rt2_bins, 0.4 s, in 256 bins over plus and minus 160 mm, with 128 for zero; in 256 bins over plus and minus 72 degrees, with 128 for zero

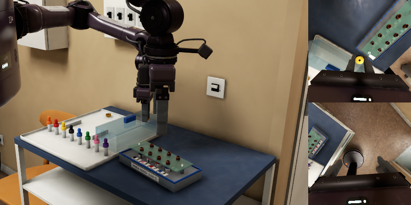R 505 -199 356, 0 0 -100, 0 -100 0, 110. L 495 346 152, 0 0 -100, -24 -97 0, 24. Base. Camera 452 -897 620, 6 95 -31, 100 -5 2

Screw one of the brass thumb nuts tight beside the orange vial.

0 128 128 128 128 128 128 0 165 61 119 128 128 143 255 128 128 128
